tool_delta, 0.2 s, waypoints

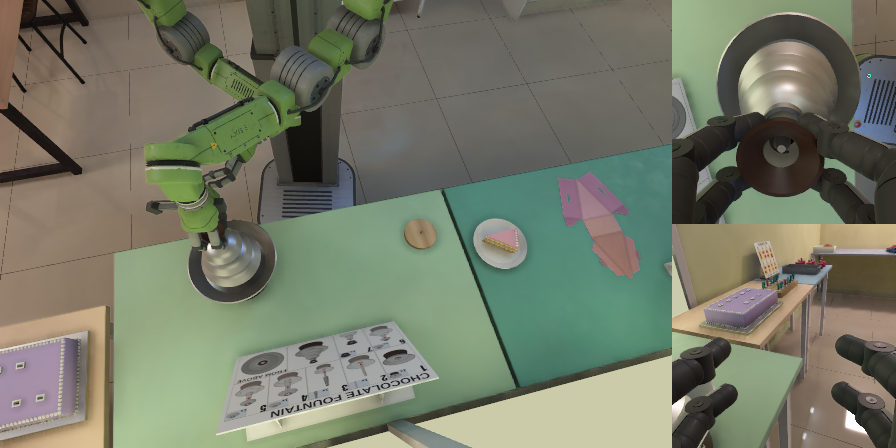R -315 811 504, -81 17 -56, -56 0 83, 70, tips 19 -43 146, 18 43 147, -18 42 146, -18 -43 147. L -243 752 306, -2 100 -4, -7 4 100, 19, tips 20 16 145, 18 -20 145, -18 -18 145, -18 15 144. Base. Camera 1820, 2 92 40, 100 -3 0

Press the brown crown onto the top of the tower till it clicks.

R501498504500500500501t500500500i500500500m500500500r500500500 L500500504498499500485t499479491i500532485m500530486r500470485 B500500500
